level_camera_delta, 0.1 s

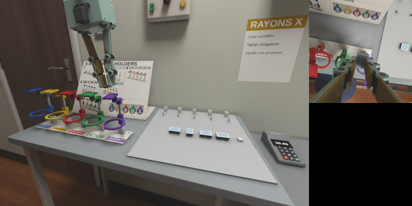R -168 74 492, 12 99 -2, 96 -12 -24, 23. Camera 284, 0 31 95, 100 1 0

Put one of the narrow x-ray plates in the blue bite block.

R445496509499500502477
